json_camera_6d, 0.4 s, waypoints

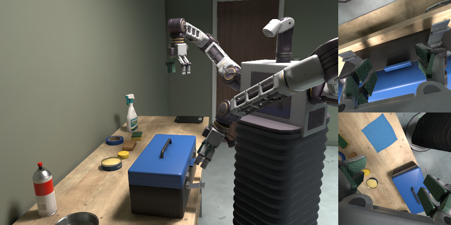R 46 -199 1389, 4 97 26, 57 19 -80, 112. L 133 188 1114, -43 84 33, -22 26 -94, 91. Camera 624, -3 -97 -26
{"right": {"position": [0.046, -0.199, 1.389], "rotation": [0.821, -0.175, 0.544, 0.570, 0.192, -0.799], "gripper": 0.112}, "left": {"position": [0.133, 0.188, 1.114], "rotation": [0.875, 0.478, -0.074, -0.220, 0.257, -0.941], "gripper": 0.091}}

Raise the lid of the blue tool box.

{"right": {"position": [0.046, -0.199, 1.390], "rotation": [0.821, -0.174, 0.544, 0.570, 0.192, -0.799], "gripper": 0.112}, "left": {"position": [0.129, 0.209, 1.121], "rotation": [0.874, 0.480, -0.073, -0.219, 0.256, -0.942], "gripper": 0.091}}
